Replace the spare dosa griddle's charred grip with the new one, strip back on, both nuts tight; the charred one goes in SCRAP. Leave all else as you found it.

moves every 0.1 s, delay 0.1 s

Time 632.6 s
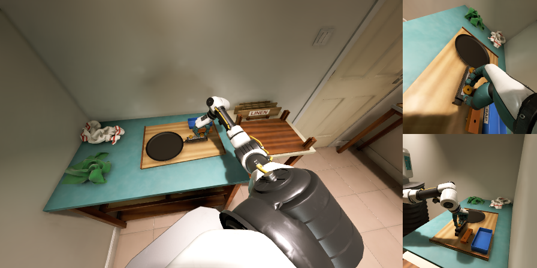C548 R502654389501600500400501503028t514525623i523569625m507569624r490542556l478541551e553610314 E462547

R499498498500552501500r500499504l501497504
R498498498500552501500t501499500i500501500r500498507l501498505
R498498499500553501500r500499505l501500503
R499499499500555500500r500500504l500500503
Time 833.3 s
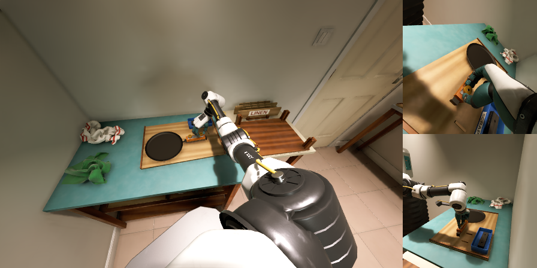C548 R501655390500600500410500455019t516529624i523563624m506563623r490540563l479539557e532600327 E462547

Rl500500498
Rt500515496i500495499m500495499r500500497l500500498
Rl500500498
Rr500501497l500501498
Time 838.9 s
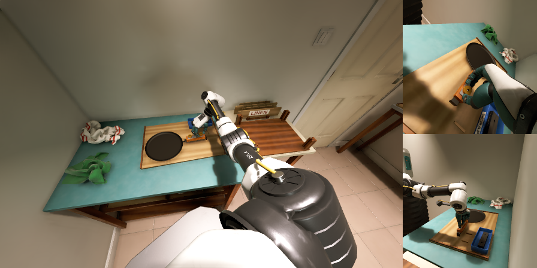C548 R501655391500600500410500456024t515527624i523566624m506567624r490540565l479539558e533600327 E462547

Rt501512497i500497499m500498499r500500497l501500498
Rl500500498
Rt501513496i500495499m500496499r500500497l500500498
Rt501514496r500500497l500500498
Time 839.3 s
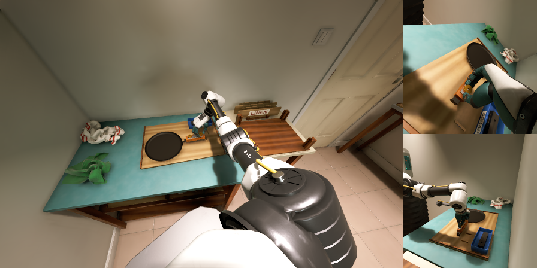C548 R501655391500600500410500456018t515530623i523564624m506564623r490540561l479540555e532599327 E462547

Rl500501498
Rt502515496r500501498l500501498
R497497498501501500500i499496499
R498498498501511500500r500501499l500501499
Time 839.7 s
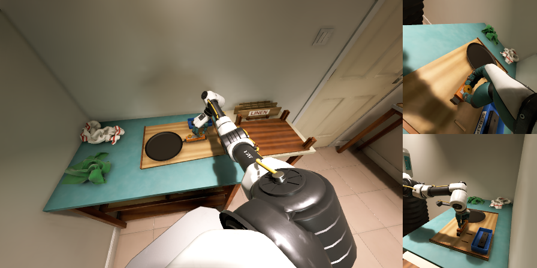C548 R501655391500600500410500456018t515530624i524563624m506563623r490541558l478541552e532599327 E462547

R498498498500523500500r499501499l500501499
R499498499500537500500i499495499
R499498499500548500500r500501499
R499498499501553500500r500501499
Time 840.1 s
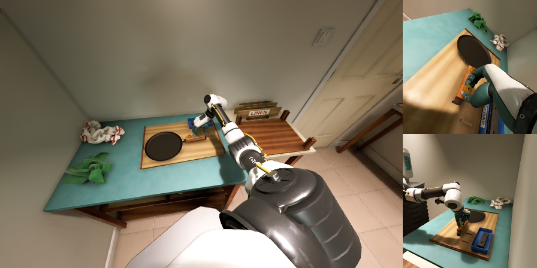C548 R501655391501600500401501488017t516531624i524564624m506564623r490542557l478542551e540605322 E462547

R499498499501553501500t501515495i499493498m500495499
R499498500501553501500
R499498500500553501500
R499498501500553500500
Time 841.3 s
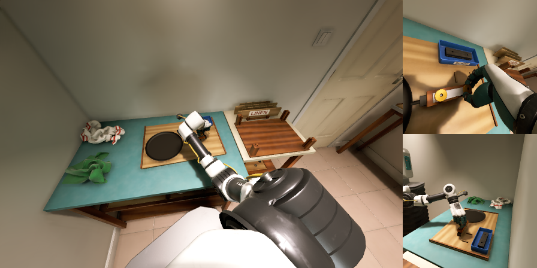C548 R501655392499600500552501586017t516531624i524564625m507563624r490542556l478542551e525625299 E462547

R502498498500561499500
R502498498500559499500
R501497498500550499500
R502497497500540500500t502512497i499495499m500497499
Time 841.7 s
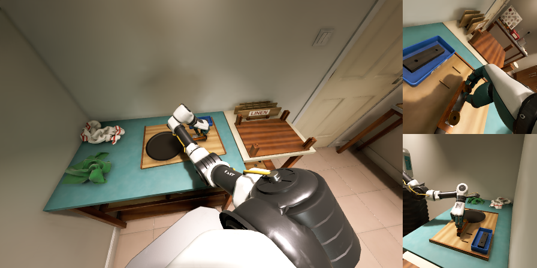C548 R502655392500600500598500517017t515531624i524563624m507563624r490542556l478542551e506611312 E462547

R502497497500525500500t501504499i500498500m500499500
R502497497500513500500t500499500i500501500m500501500
R501498498500502500500t500497500i500504500m500503500
R501498498500494500500t500497500i500505500m500505500
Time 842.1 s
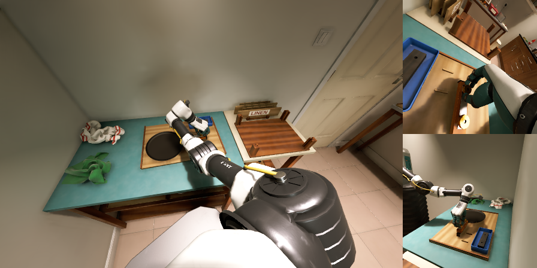C548 R502655391501600500600499494021t515528624i524565625m507564624r490542556l478542551e503605316 E462547

R500497499500483501500m500504500
R499498499500472501500i500501500
R498498499500459500500
R499498498500448500500t500498500i500501500m500501500r500500503l501498502
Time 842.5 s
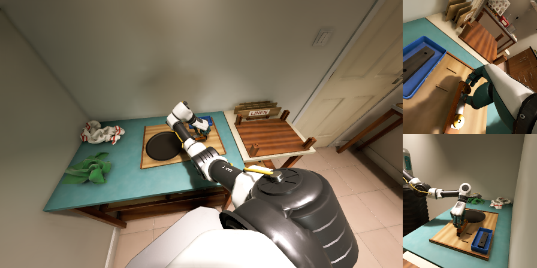C548 R502654391500600500596500527027t515526624i524568625m507568624r490542556l478542551e508613310 E462547

R499497498500442500500m500502501r500499504l501498503
R500497499500439500500t500497500i500502500r500497504l500498506
R499498499500440500500r500499505l500499504
R499498499500440500500
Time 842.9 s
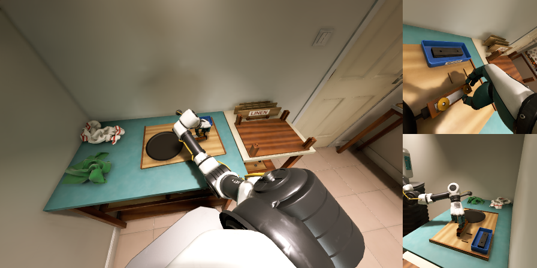C548 R501654392500600499549501587031t515524624i524570625m507570625r490540561l478539556e523625299 E462547

R499499499501440500500r500500504l501500502
R499498499501439500500r500500502
R499499498500440501500r500500502l500500502
R498498499499440501500r500500502
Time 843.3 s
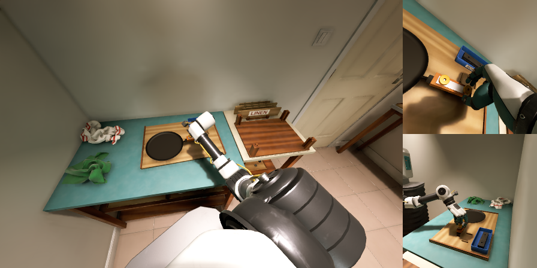C548 R501654391501600500472500596031t515523624i524570625m507570625r490540565l479539558e543624299 E462547

R499498499499443501500l500500501
R499498500499445501500
R499498499499447501500
R499498500499448501500
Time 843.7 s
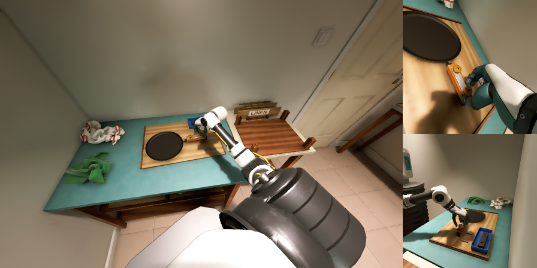C548 R500655391501600500415501553031t515523624i524570625m507570625r490540566l478539559e554616308 E462547

R499498500499447501500
R499498500499446500500
R498498499500448501500i500501500
R498498498500455501500t500505499i499499500m500498499r500500499
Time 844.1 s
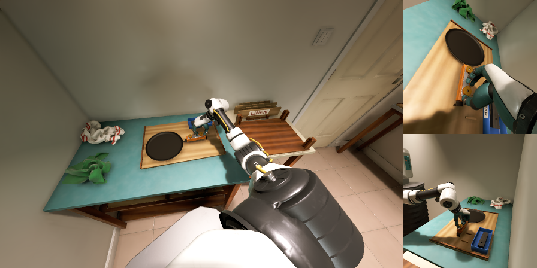C548 R500655391501600500401501487032t515523624i524570625m507570625r490540566l478539559e542606321 E462547

R499498498500465501500t500501500i500500501m499500500r500500499
R499498498500480500500t500506499i499498500m500497499
Rt501512498i499495499m500495499r500500497l501500497
Rt501517496i499493498m500493498
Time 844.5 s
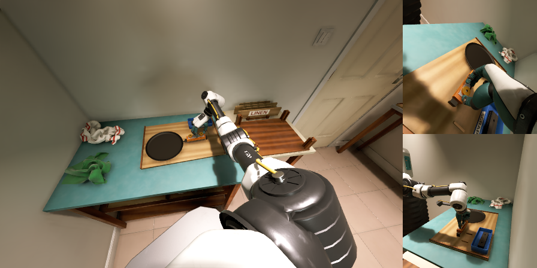C548 R500655391500600500410500456028t516525624i523568625m506567624r490540565l479539559e532599327 E462547

Rt500512497i500497499m500497499r500500497
Rt501513497i500498500m500498500r500500497l501501497
Ri500497499m500499499
Rr500500497
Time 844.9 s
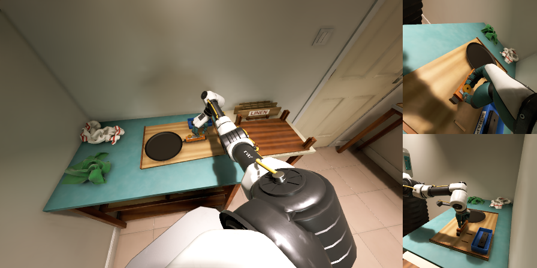C548 R500655391500600500410500456019t516530623i523565624m506563623r490540561l479540555e532599327 E462547

Rt500513497i500494499m500495499r500500497l500500498
Rl500500498
Rt501514496r500501497l500500498
Rt501515495i499493498m499496499l500501498
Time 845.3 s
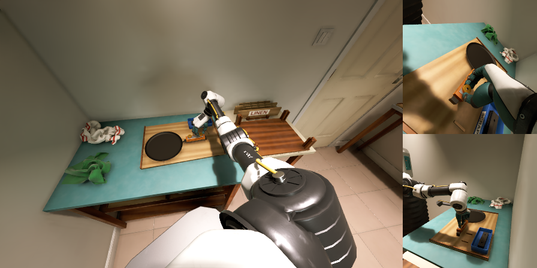C548 R500655391500600500410500456018t516530624i524564624m506561623r490540558l479540552e532599327 E462547

hold
Rr499501499
R499498498500509500500l500501500
R499498498501521500500r499502499
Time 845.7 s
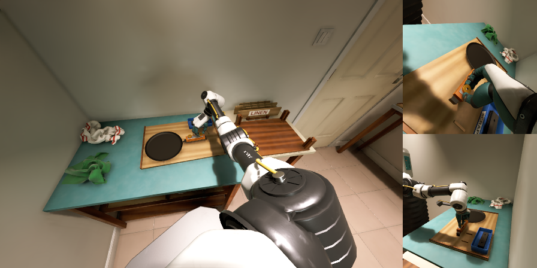C548 R500655391500600500410500457017t516530623i524564624m505560623r490541556l479541551e532599327 E462547

R500498499501536499500t501516496
R500498499501547500500
R500498499500553501500
R500498499500553501500
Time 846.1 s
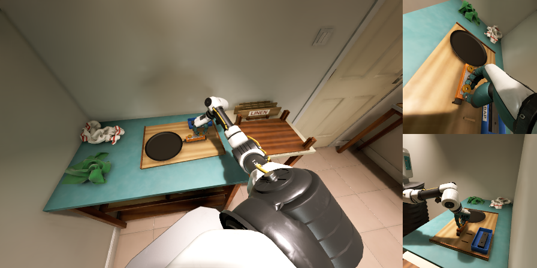C548 R501655392501600500401501513016t514531624i524564624m505560623r490543556l478542551e549610316 E462547

R499498499500552501500
R499498499501552500500
R499498499501553500500t504515495i498493498
R500498499501556500500
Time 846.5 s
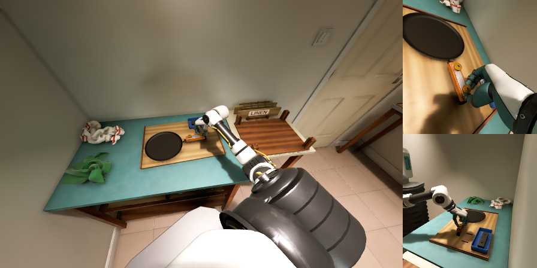C548 R501655391500600499431501573016t514531624i524564624m505560623r490543556l478542551e553618304 E462547

R500498500501558500500
R501498499501560499500
R501498499500562499500
R501498499500562499500
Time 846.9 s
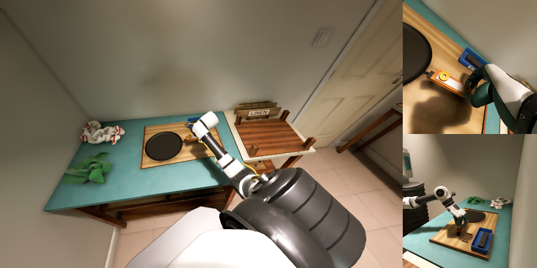C548 R502655391499600500501500600016t515531624i523565625m505560623r490543556l478542551e537626297 E462547

R501498499500561498500
R501498498500561498500
R501498498499561498500
R501498498499561499500
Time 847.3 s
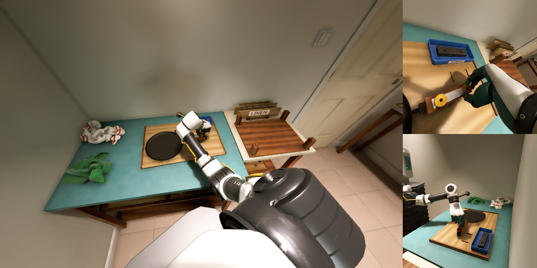C548 R502655391499600500565501576016t515531624i523564625m505560623r490543556l478542551e522624299 E462547

R501497497499560498500
R501497497499552498500
R502497497499542498500t503512497i499494499
R502497497499527499500t501505499i500498500m500499500
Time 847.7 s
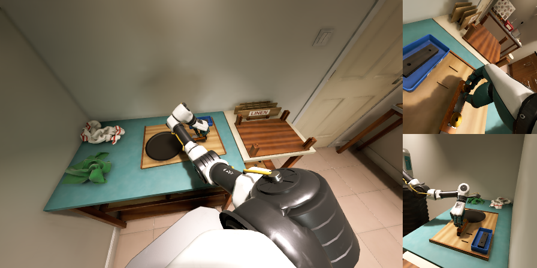C548 R501655391499600501600501508016t515531624i523564625m505559623r490543556l478542551e505610312 E462547

R503497497499514499500t500499500i500501500m500501500
R503497497499503499500t500498500i500503500m500503500
R502497497499496499500t500496500i500505500m500505500
R501497498500485499500i500503500
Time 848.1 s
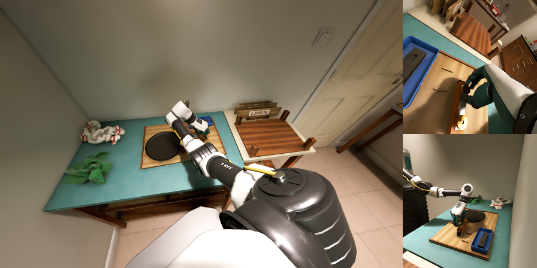C548 R502655390500600500600500497022t515526624i523566625m505561623r490543556l478542551e504607315 E462547

R500497498500474500500i500501500m500503500
R499497498500460500500
R499497499500449500500t500499500m500503501r500499502l500499501
R500498499500442500500i500501500m500504501r501497503l500500503
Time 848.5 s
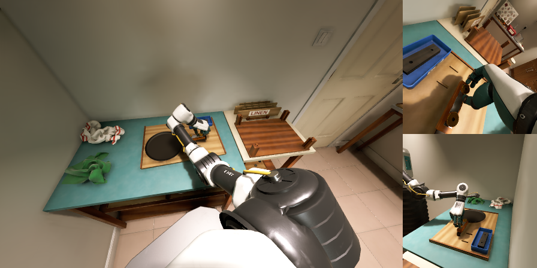C548 R501654390500600500590500544027t515525624i523568625m505565623r490543556l478542551e511618306 E462547

R500498499500440500500i501502501m501504502r500498506l500499503
R499498499500440500500t500499500m501503501r500499504l501498506
R499498499500440500500
R499498499500440500500i500501500m500501500r500500502l500500503
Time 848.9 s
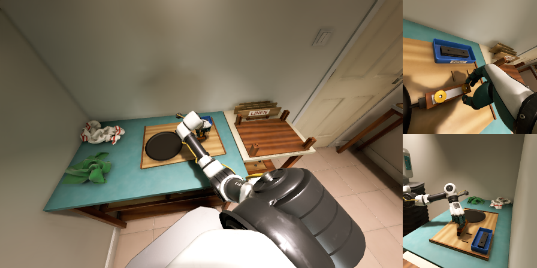C548 R501654391500600499533500595031t515524624i524570626m506569625r490540562l479539557e527626297 E462547

R499498499500440500500r500500502l500500502
R499498499500440501500r500500502
R499499499500440501500r500500502
R499498500500443501500r500500502
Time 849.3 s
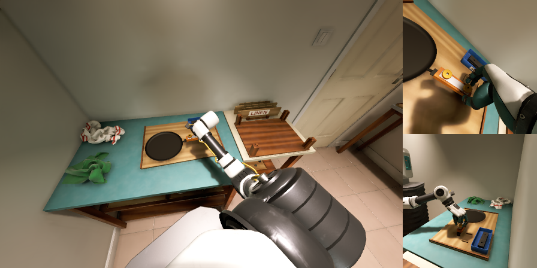C548 R501654391501600500456500590032t515523624i524570626m506570625r490540564l478539559e548623300 E462547

R499498500500445501500r500500502
R499498500499447501500
R499498500499447501500
R499498500499448500500
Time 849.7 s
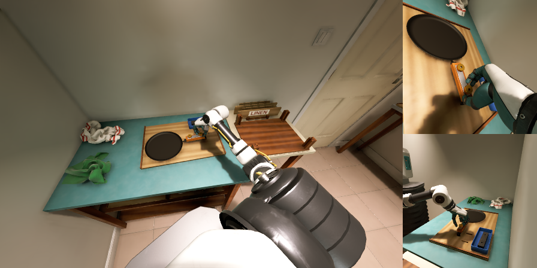C548 R500655391501600500412501547032t515523624i524570626m506570625r490540566l478539559e555616307 E462547

R499498501499447500500
R499499500499448500500i500499500
R498499499500454501500t501505499i500496499m500498500r500500499
R499498498500463501500t501500500i500499500m500500501r500500501
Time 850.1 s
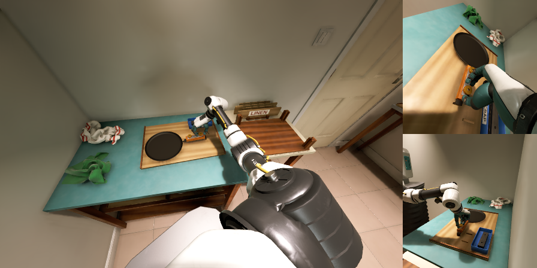C548 R500655391500600500403500474030t515524624i524569625m506570625r490540566l478539559e539604323 E462547

R500498497500478500500t501506499i500497499m500498499r500500499
Rt501512498i499495499m500495498r500500497l501500497
Rt501517496i499492498m500493497r500500497
Rt500510497i499496499m500496499r500500497
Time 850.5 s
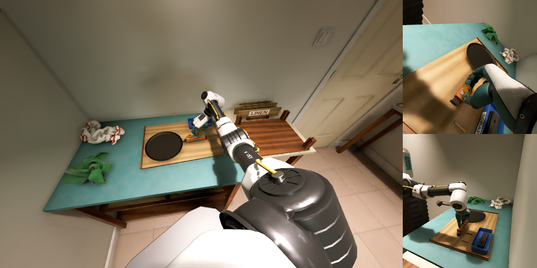C548 R501655391500600500410500456020t515529624i523564624m506565623r490540563l479539557e532600327 E462547

Rt501511497i500498500m500498500r500500497l501501498
Rt501511497i500497500m500497500l501501498
Rt501513497i500495499m500495499r500500497l500500498
Rt501514496i499495499m500494499r500501497l500500498
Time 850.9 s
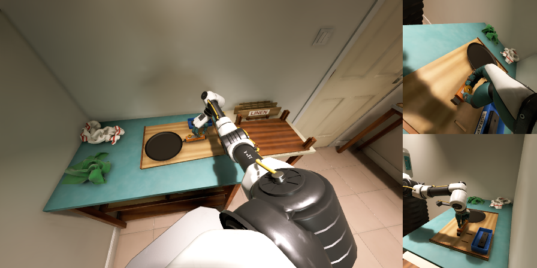C548 R501655391500600500410500456018t515530623i523563624m506564624r490540561l479540555e532600327 E462547

Rt501515496i499495499l500500498
Rt501516496r500501497l500501498
Rl500501498
R498498499500508500500m499494498r500501498
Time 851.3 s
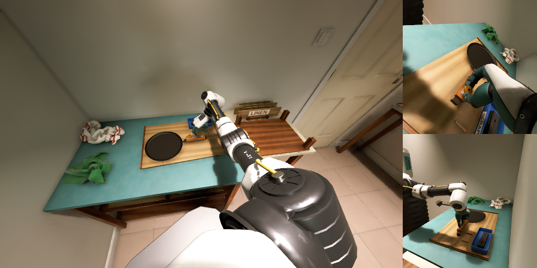C548 R501655391500600500410500456017t515530624i523561625m506563624r490541557l479541552e532600327 E462547

R497498499500520500500t502516495l500501499
R498499499501535500500
R498499499501546500500r499502499
R498498499501552501500
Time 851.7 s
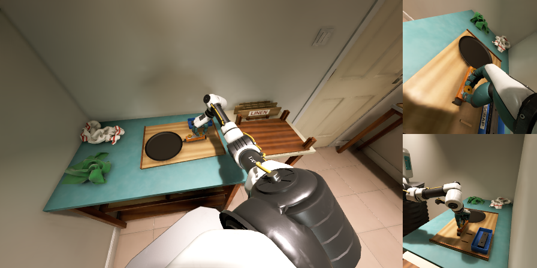C548 R500655391501600500400501492017t516530624i523562625m505563624r490542556l478542551e544608319 E462547

R498498500501554501500
R498498501501555501500
R498498501501555501500
R498498501501554501500t499515495
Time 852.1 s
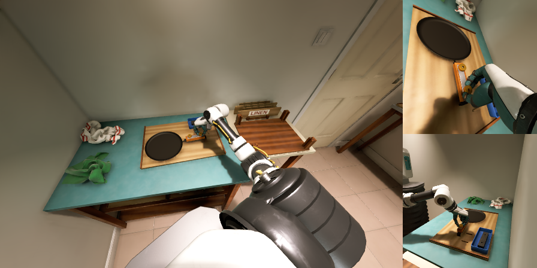C548 R500655392500600500420501559017t516530624i523562625m505563624r490543556l478542551e553616307 E462547

R499498501501555500500
R500498501500557500500
R500498501500559499500
R501498501500561499500
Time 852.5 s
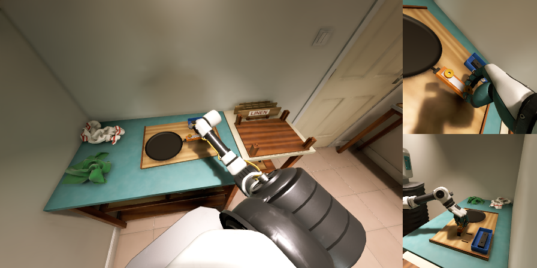C548 R500655392499600499481500598017t516531624i523562625m505564624r490543556l478542551e541625299 E462547

R502498501500562499500
R503498500500563499500
R503498500500562498500
R503498499500562498500
